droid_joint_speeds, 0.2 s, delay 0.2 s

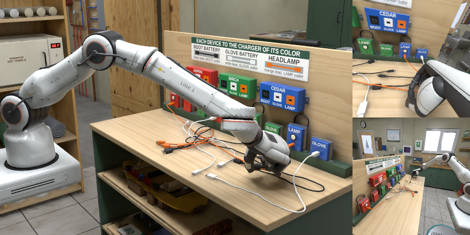R joints 56 51 68 -110 -61 139, 618 -485 23, 16 40 -90, 94 -35 1, 0, tips 24 55 155, 27 73 157, 10 64 89, -16 62 81, -32 59 72. Torso joints 517. Base. Camera -275 -1300 570, 55 78 -30, 81 -58 -2

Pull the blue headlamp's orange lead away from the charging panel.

[-0.02, -0.01, 0.02, 0.00, 0.03, -0.01, 1.00, 0.000, 0.000, 0.000, 0.000, 0.000, 0.000, 0.000, 0.000, 0.000, 0.000, 0.000, 0.000, 0.000, 0.000, 0.000, 0.000, 0.000, 0.000, 0.00]
